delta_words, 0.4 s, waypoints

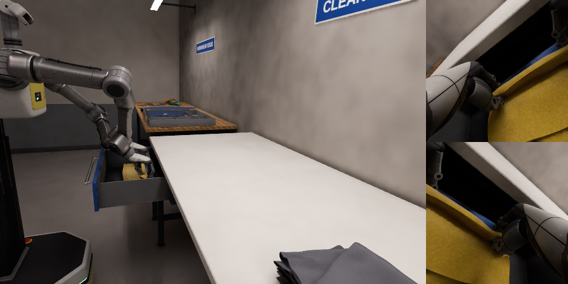R -333 516 1258, 11 99 4, 94 -11 33, 7, tips 16 37 133, 27 59 136, 7 60 136, -12 60 132. L -397 516 1441, 11 99 4, -94 12 -33, 8, tips 16 -36 134, 26 -59 136, 7 -62 137, -12 -60 133. Base. Camera 1227, 1 24 97, 100 -3 0

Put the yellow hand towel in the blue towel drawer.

R right 1 down 1 away 1 tipaway 0 open 40t497480500i497523498m499519499r500519499 L down 1 tipaway 0 open 38t497519499i498479499m499482498r500481499 B500500500
